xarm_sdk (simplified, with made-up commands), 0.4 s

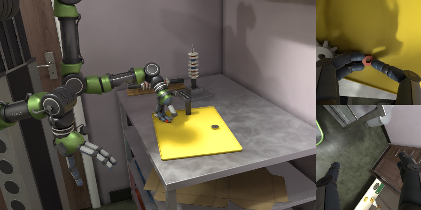R 303 -239 904, 57 -5 -82, 82 -7 57, 126, tips 0 -75 146, 12 74 147, -12 74 147. L 413 301 805, 11 -10 -99, 74 -66 15, 13, tips 0 14 127, 12 -16 130, -12 -15 129. Base. Camera 699 -939 1435, -24 89 -39, 97 22 -7
right.set_servo_cartesian([303.4, -238.8, 904.0, 145.1, 0.2, 84.8])
right.set_gripper_position(850)
right.move_thumb(0.0, -74.9, 145.6)
right.move_index(11.5, 73.7, 146.7)
right.move_middle(-11.5, 73.7, 146.7)
left.set_servo_cartesian([412.6, 301.4, 805.4, 171.5, -0.1, 48.5])
left.set_gripper_position(87)
left.move_thumb(0.0, 14.4, 127.2)
left.move_index(11.5, -16.5, 130.1)
left.move_middle(-11.5, -14.9, 129.3)
base.move(0.0, 0.0, 0.0)

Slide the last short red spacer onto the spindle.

right.set_servo_cartesian([303.5, -238.7, 904.0, 145.1, 0.2, 84.8])
right.move_index(11.5, 73.6, 146.8)
right.move_middle(-11.5, 73.6, 146.8)
left.set_servo_cartesian([413.0, 301.6, 813.4, 171.6, 0.0, 48.5])
left.set_gripper_position(0)
left.move_thumb(0.0, 8.3, 124.5)
left.move_index(11.5, -9.3, 127.5)
left.move_middle(-11.5, -9.7, 127.8)
base.move(0.0, -0.1, 0.0)
